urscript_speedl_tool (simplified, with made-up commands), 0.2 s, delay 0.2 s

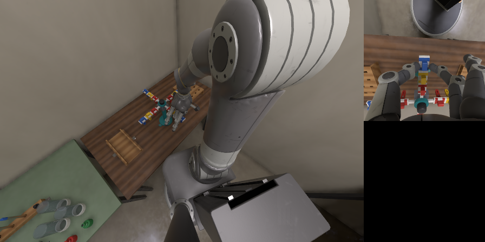R -3 629 405, -6 100 -6, -64 -9 -76, 21, tips 0 -23 176, 30 101 173, 0 22 177, -30 101 173. Base. Camera 869, 0 86 50, 100 0 0

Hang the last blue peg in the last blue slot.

speedl(in_tool([0.000, 0.003, -0.032, 0.00, 0.00, 0.00]), a=5)
rq_move(210)
set_thumb([0.000, 0.000, 0.000])
set_index([0.000, 0.017, -0.017])
set_middle([0.000, -0.004, 0.005])
set_ring([0.000, 0.033, -0.023])
set_base([0.000, 0.000, 0.00])
